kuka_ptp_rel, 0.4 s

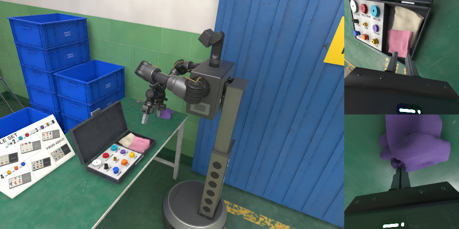R joints 76 23 -123 77 -50 -5 -124, 527 -242 813, 1 0 -100, -100 0 -1, 2. L joints 95 -12 -132 91 -77 11 9, 454 125 958, -1 50 -87, 2 -87 -50, 22. Torso joints 863. Base. Camera -281 1333 1845, 34 -80 -50, -90 -44 8

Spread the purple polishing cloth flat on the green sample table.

R: PTP_REL {A1 -0.02, A2 0.25, A3 0.04, A4 0.69, A5 0.00, A6 -0.45, A7 0.28}
R: GRIP(0.0)
